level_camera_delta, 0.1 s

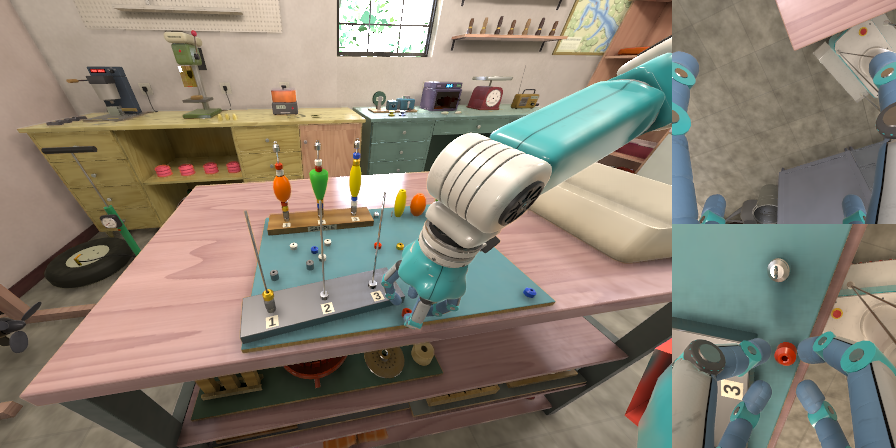R 116 294 212, -6 99 13, -36 10 -93, 29, tips 0 -21 124, 21 0 123, 0 21 124, -21 0 123. L -429 -62 117, 0 100 0, 85 0 53, 126, tips 0 73 123, 73 0 123, 0 -73 123, -73 0 123. Base. Head -32 34. Camera 341, 0 57 82, 100 0 0

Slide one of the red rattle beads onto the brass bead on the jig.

R500508501500500500491t500504500i495500500m500495500r505500500 L500500500 B500500500 E500500
